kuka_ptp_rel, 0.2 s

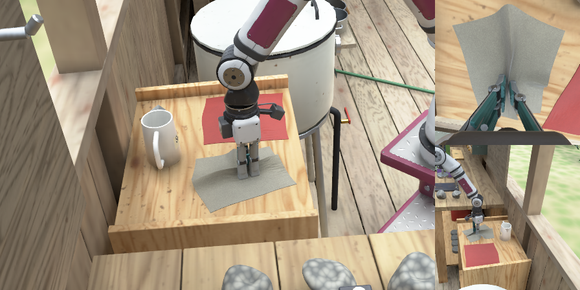R joints 31 30 -17 118 16 35 -27, 641 -313 818, 1 1 -100, -53 -85 -1, 7. Torso joints 311. Camera 1289 338 1590, -52 -60 -61, -69 71 -10

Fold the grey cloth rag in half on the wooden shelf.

PTP_REL {A1 -0.44, A2 -0.03, A3 -0.19, A4 0.22, A5 -0.06, A6 -0.36, A7 0.48}
GRIP(6.0)
